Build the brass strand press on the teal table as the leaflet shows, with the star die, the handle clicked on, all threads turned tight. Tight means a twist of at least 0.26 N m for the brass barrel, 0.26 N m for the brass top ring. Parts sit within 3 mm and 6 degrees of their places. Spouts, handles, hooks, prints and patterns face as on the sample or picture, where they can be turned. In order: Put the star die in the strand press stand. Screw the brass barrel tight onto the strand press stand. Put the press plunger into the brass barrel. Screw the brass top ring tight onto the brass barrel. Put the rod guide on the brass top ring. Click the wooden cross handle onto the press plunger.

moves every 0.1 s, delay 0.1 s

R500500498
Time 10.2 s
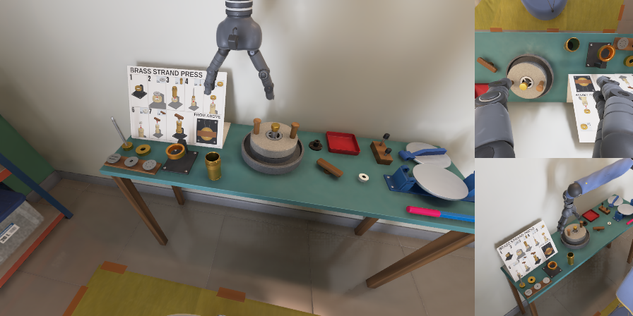C545 R501568386500600500403500523152t500408677i515590678m485590678e588462315

hold
R500501499
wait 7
B500500504
B500500514
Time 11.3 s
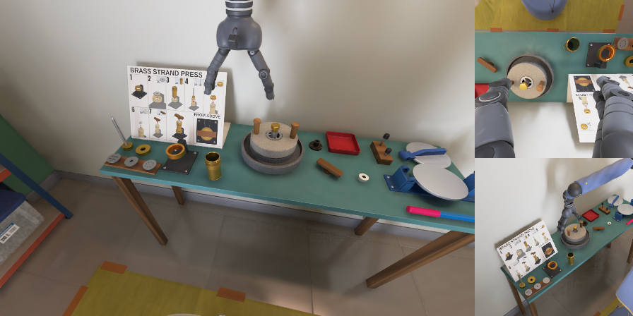C545 R501568386500600499403500523152t500408677i515590678m485590678e588462315

B500500527
B500500540
B500500551
B500500561
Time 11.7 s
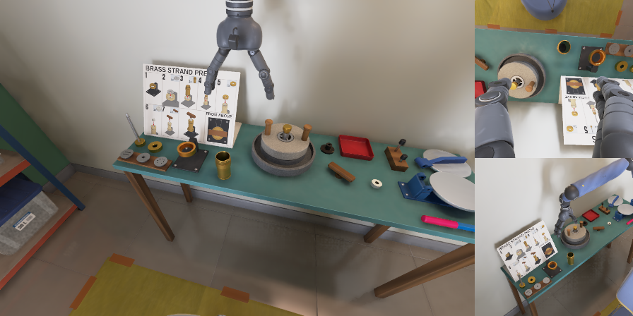C545 R501568386499600500403500523152t500408677i515590678m485590678e588462316

B500500568
B500500572
B500500574
B500500573
